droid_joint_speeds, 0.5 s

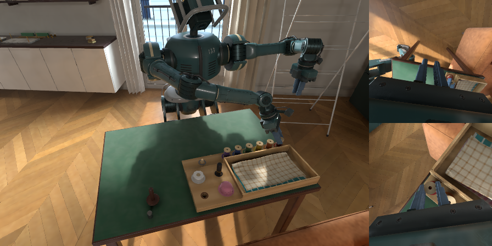R joints 88 -22 -103 59 -105 52 39, 471 273 52, 34 40 -85, 76 -65 0, 25. L joints 110 93 -91 119 98 -106 -62, 320 424 184, 1 1 -100, 100 1 1, 16. Torso joints 287. Base. Camera 1037 -274 666, -78 16 -61, 23 97 -3

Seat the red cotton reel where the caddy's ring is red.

[-0.01, 0.00, 0.00, -0.01, 0.02, 0.01, -0.04, 0.64, 0.00, 0.00, 0.00, 0.00, 0.00, 0.00, 0.00, 0.86, 0.000, 0.000, 0.000, 0.000]
